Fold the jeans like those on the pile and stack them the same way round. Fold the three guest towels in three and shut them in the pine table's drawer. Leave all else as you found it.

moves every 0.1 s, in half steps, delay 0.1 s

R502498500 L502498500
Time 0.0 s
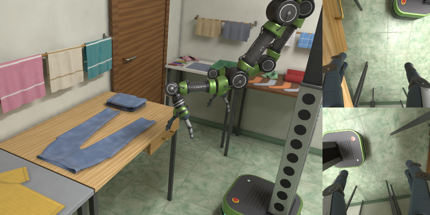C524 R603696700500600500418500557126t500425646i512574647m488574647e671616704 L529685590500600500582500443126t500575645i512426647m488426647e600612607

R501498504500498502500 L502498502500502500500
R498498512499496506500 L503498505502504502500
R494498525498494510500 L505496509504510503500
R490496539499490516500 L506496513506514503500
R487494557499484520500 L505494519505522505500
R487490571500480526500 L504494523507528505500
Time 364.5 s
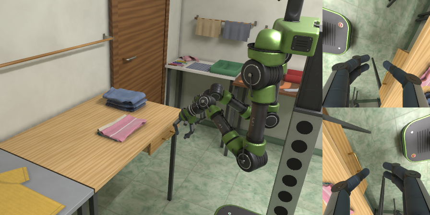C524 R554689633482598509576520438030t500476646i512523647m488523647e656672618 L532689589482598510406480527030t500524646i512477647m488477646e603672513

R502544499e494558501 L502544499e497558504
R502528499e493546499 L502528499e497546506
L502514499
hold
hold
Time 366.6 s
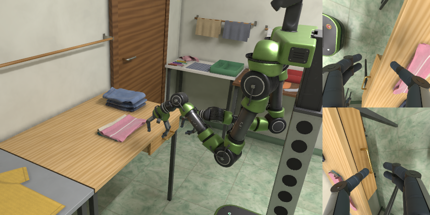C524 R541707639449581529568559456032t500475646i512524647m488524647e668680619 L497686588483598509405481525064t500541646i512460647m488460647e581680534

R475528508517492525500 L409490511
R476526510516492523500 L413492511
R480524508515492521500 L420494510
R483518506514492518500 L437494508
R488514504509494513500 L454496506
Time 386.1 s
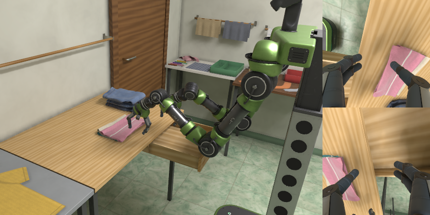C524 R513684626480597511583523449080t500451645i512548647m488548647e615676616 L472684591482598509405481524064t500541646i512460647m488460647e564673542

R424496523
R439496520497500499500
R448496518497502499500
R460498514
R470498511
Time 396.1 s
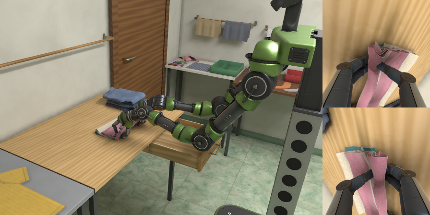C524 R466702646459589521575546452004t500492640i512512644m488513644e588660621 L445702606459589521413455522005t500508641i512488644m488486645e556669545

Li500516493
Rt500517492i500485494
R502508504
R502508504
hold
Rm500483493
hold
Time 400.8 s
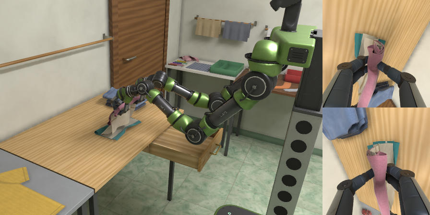C524 R463666647458588522572547450003t500492641i512512645m488512645e581654622 L443666607458588521414453522004t500508641i512487645m488486645e548662550

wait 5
R503496501
R503490501e497490499 L502490499e498492501
R502478499e497478499 L502478499e498478501
R502462499e498460501 L502460499e498462501
R504446498e496448500 L504446498e496448502
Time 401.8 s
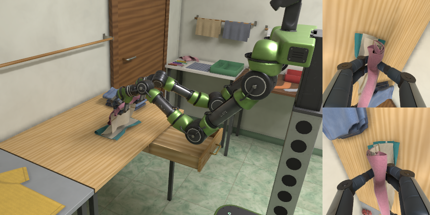C524 R463665647458588522572547450003t500492641i512512645m488512645e581653622 L443665607458588521414453522004t500508641i512487645m488486645e548661550

R504432500e494440501 L504432500e495440503
R504430500e494438501 L504430500e495438503
R503434501e496438500 L503432501e495438503
R503438501e496438502 L503438501e496440502
R503440501e496440502 L502442499e498440501
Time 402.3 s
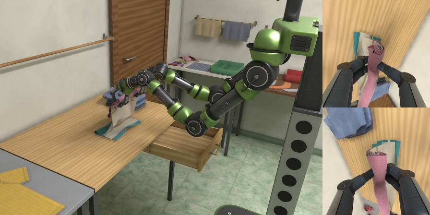C524 R463653647458588522572547450003t500492641i512512645m488512645e581642622 L443653607458588521414453522004t500508641i512487645m488486645e548651551

R503440501e496440502 L502440499e498440501
R503440501e496440502 L502442499e498442501
R503444501e498442501 L502444499e498442501
R503442501e498442501 L503442501e498442501
R503444501e498442501 L503444501e498442501
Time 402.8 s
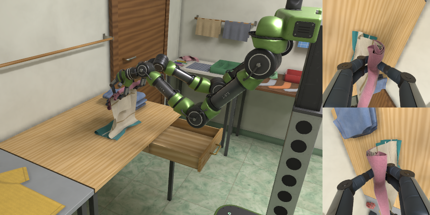C524 R463642647458588522572547450003t500492641i512512645m488512645e581631622 L443642607458588521414453522004t500508641i512487645m488486645e548639551

R503444501e498442501 L504444500e498442501
R504452500e500444500 L504452498e502444499
R504466500e500454500 L504464498e502456499
hold
hold
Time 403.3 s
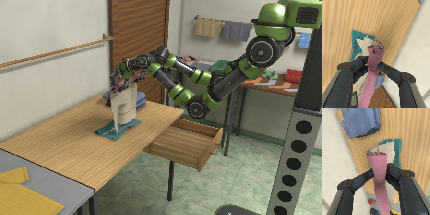C524 R463632647458588522572547450003t500492641i512512645m488512645e581620622 L443632607458588521414453522004t500508641i512487645m488486645e548629550

R503496501
hold
hold
hold
hold
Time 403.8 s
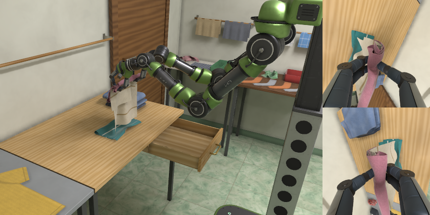C524 R463631647458588522572547450003t500492641i512512645m488512645e582619622 L443631607458588521414453522004t500508641i512487645m488486645e549627550

hold
hold
hold
hold
hold
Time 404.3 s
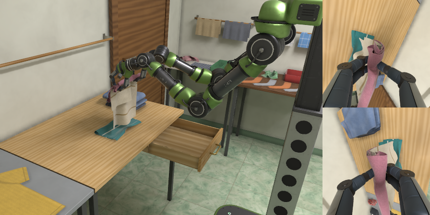C524 R463631647458588522572547450003t500492641i512512645m488512645e582619622 L443631607458588521414453522004t500508641i512487645m488486645e548627550

hold
hold
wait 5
R505496502500502500500 L505496502
R510494502 L509494504
R515492503498502501500 L514492506
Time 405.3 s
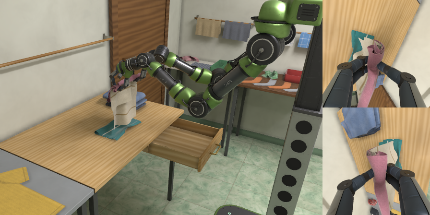C524 R463631647458588522572547450003t500492641i512512645m488512645e582619622 L443631607458588521414453522004t500508641i512487645m488486645e548627550

R519490506499502503500 L519490506
R522488509499502503500 L524488508
R527486509498504501500 L528486510
R532484510498504501500 L531484513
R536484513498506501500 L536484513
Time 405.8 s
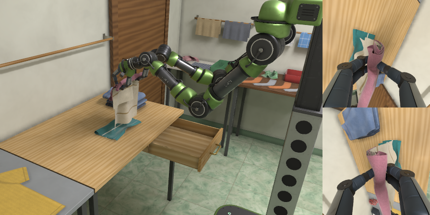C524 R466629648457588522571548448003t500492641i512512645m488512645e583621622 L446629608458588521414453522004t500508641i512487645m488486645e550628551

R541484515498506501500 L541484515
R546484515496506502500 L547484516503500501500
R551484516496506502500 L550486519
R557488518496506502500 L555488519
R560490521 L560490521
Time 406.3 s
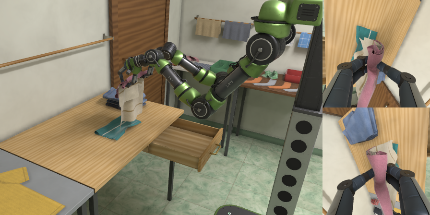C524 R474627651457588522569547445003t500492641i512512645m488512645e588625623 L454627611457588522414453522004t500508641i512487645m488486645e554630552

R566496522 L567494524
R569498525 L570496527499500498500
R575500527 L574498529
R576498529499500498500 L576498529
R577498528 L577498528
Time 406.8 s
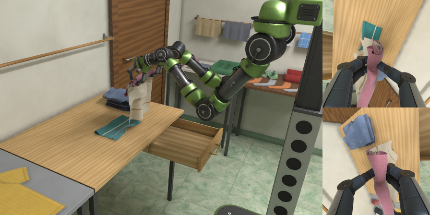C524 R487626656457588522567547443003t500492641i512512645m488512645e596631624 L466626616458588522414453522004t500508641i512487645m488486645e560633553

R577498528 L577498528499500498500
R578498525 L578500525
R580498524499502498500 L579498522
R580498520 L580498520
R580498515 L580498515499500498500
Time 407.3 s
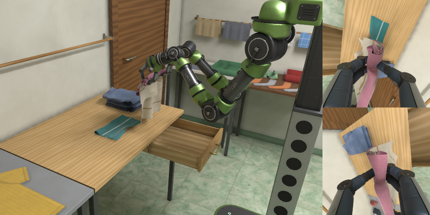C524 R502626661458588521568546443003t500492641i512512645m488512645e606636626 L481626622458588522414454522004t500508641i512487645m488486645e567635554

R580500511499500498500 L581498512
R581502505 L582502507499500498500
R581504503498500496500 L582506502498500496500
R580508499 L580508499
R581510496498500496500 L580512497498500496500
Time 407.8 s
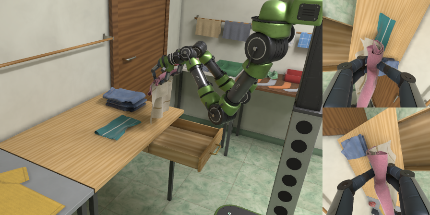C524 R518626664459589521568545442003t500492641i512512645m488512645e616641626 L497626624459589521414455522004t500508641i512487645m488486645e575638553

R580514494 L580514493
R580516490500500496500 L579516491498500496500
R579520486 L579518486
R577522483498500496500 L577520483498500496500
R574524478498500496500 L574524478
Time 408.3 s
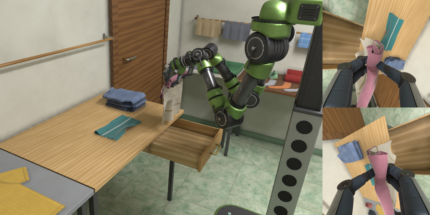C524 R533629663461590520569543442003t500492641i512512645m488512645e629645624 L513629623461590520413457523004t500508641i512487645m488486645e582641549

R571526472498500496500 L571528472498500496500
R568532470498500496500 L568532470498500496500
R565536469498500496500 L565536469498500496500
R562540468498500496500 L562540468498500496500
R559542467498500496500 L559544467498500496500
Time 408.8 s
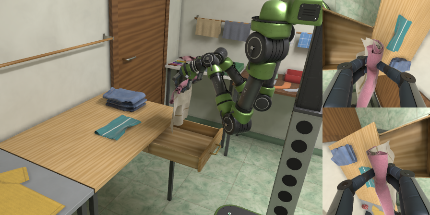C524 R547635658463591519570541441003t500492641i512512645m488512645e644647619 L527635618463591519412459523004t500508641i512487645m488486645e589645541

R558546468 L558546468498500496500
R558546468498500496500m500481491 L556546469498500496500
R556546469 L554544470i500518492
R552542471 L552544471
R551540472499500498500 L551540472499500498500
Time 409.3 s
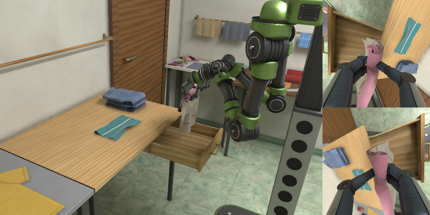C524 R559644652465592518571539441003t500492641i512512645m488512645e662646615 L538644612464592518411461523004t500508641i512487645m488486645e595647529

R547536473 L548538475
R544534475 L544534477
R541532479 L541532479
R537528481 L536528479
R532526483 L531526482
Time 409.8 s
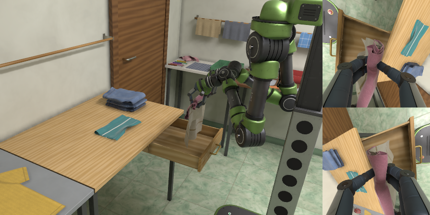C524 R568652647465592518571538441003t500492641i512512645m488512645e677643613 L547652608465592518411461523004t500508641i512487645m488486645e598647519

R528522485 L528522484
R525520487 L525520487
R522518486 L521518489
R519514488 L518514491
R513510491 L513512491
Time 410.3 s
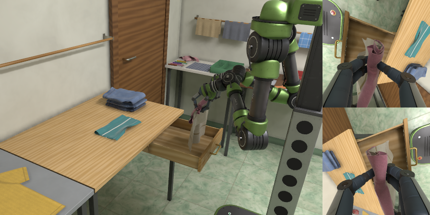C524 R573657644465592518571538441003t500492641i512512645m488512645e686639614 L553657605465592518411462523004t500508641i512487645m488486645e599647513

R511508494 L512508494
hold
hold
hold
L501500497
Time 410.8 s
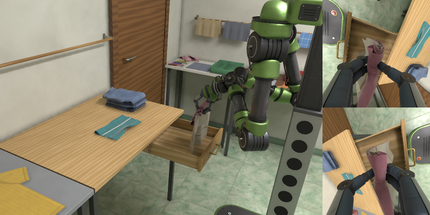C524 R575658643465592518571538441003t500492641i512512645m488512645e689638614 L555658604465592518411462523004t500508641i512487645m488486645e599647511

hold
hold
hold
hold
R501498497
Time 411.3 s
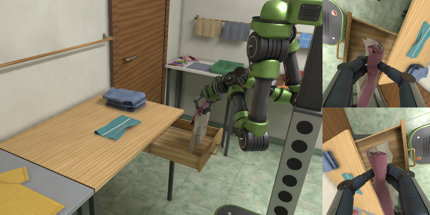C524 R575658643465592518571538441003t500492641i512512645m488512645e689638614 L555658604465592518411462523004t500508641i512487645m488486645e599647510

hold
hold
R499500498
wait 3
R500502500 L500502500
R498506501 L497506499
R496512502 L494512501
R493518504 L491518500
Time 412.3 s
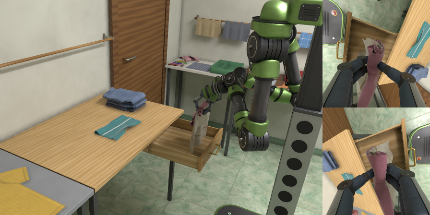C524 R575659643465592518571538441003t500492641i512512645m488512645e689638614 L555659604465592518411462523004t500508641i512487645m488486645e599647510

R490524507 L488524502
R485528510 L482530505
R478530514 L474532507
R472532519 L467532510
R464530521 L461530516
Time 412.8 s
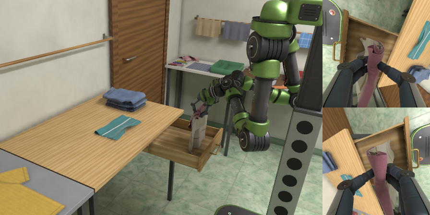C524 R572664645465592518571538441003t500492641i512512645m488512645e687639613 L551664605465592518411462523004t500508641i512487645m488486645e600647510

R456526525 L456526520m500518492
R455524526 L453524522
R452520525 L451522523
R452522525 L451522523
R452524525 L452522525
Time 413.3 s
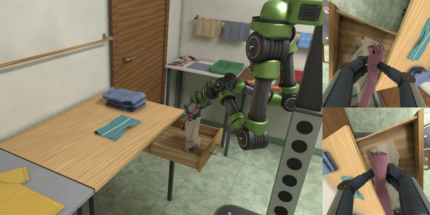C524 R563670650465592518571538441003t500492641i512512645m488512645e679642612 L542670609465592518411462524004t500508641i512487645m488486645e600647514

R454526524 L453526522
R456528523 L455528521500500500500
R457530522 L456530520
R457532522499500498500 L456532520499500498500
R457532522 L456534520
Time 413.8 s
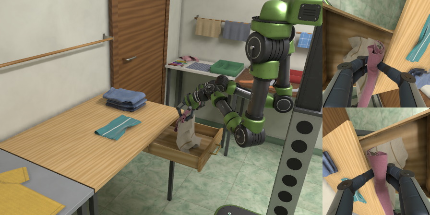C524 R554676655466592518571538441003t500492641i512512645m488512645e669645613 L533675614466592518410462524004t500508641i512487645m488486645e598647520

R459534521 L458536519
R461536520499500498500 L458536519
R461536520 L460538518499500498500
R464538521 L463538519
R464538521499500498500 L463538519
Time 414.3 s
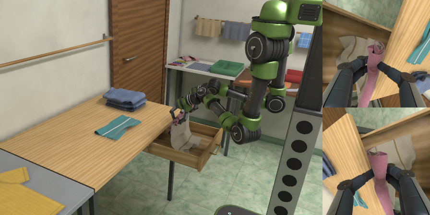C524 R545683659467593517572536441003t500492641i512512645m488512645e660647615 L524683618467593517410464524004t500508641i512487645m488486645e595647526

R464540518t500518490 L464540518499500498500
R466542517 L465542516
R472544515499500498500 L471544513499500498500
R479546511 L476546510
R484544508 L483544506501500497500
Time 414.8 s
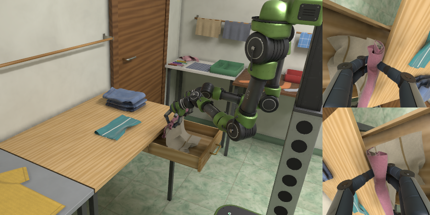C524 R538692663468593516572535440003t500492641i512512645m488512645e652647617 L517692622468593516409465524004t500508641i512487645m488486645e592646532

R491540505499502498500 L488540504
R495534503 L494534501
R496528502 L497530499
R498522501 L499522498
R500514500 L502516499t500483491
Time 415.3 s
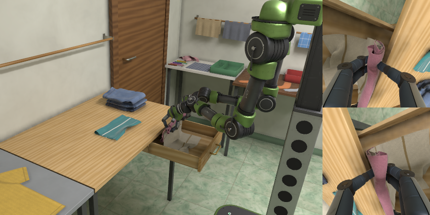C524 R536699664469594516572534440003t500492641i512512645m488512645e648647618 L515699623469594516409466524004t500508641i512487645m488486645e590646534

R502508499
hold
hold
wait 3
R505500497 L504500495
R511500494 L508500494
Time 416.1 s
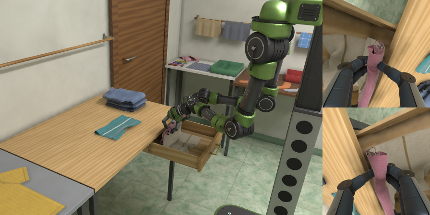C524 R536701664469594516572534440003t500492641i512512645m488512645e648647618 L515701623469594516409466524004t500508641i512487645m488486645e590646535

R518502491501498502500 L515502490498500501500
R523504488 L522504486499500503500
R531508486 L529508483
R536514483502498504500 L535512480502500504500
R540520482 L536518479502500504500
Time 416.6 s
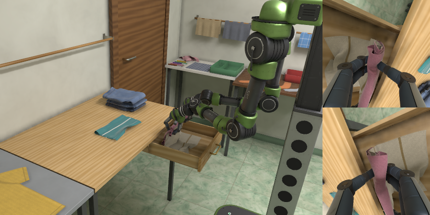C524 R540702662468593516572535440003t500492641i512512645m488512645e652647617 L519702621468593516409465524004t500508641i512487645m488486645e592646532

R539524480503500505500 L538524478502500504500m500519492
R539528480503500505500 L538528478503500505500
R537532481503500505500 L536532479
R536536482503500505500 L536536479503500505500t500482491
R536538482 L535538480503500505500
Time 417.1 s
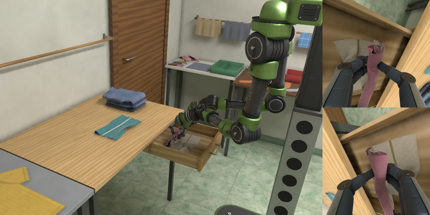C524 R547707658465592518572538441003t500492641i512512645m488512645e660647615 L526707618466592518411462524004t500508641i512487645m488486645e595647526

R536538482503500505500 L535538480
R536538483 L533538481503500505500
R536536482503500505500 L535538480503500505500
R536536482503500505500 L535538480503500505500
R536538482503500505500 L535536480503500505500
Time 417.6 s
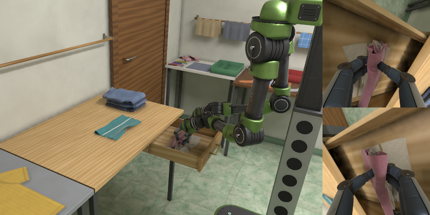C524 R553715655462591519570541442003t500492641i512512645m488512645e666646614 L532715614462591519412459523004t500508641i512487645m488486645e597647522

R535536484503500505500 L535536480503500505500
R534538483503500505500 L532538479503500505500
R532536483503500505500 L531536482503500505500
R528532485503500505500 L527532482503500505500
R526526489503500505500 L524526485
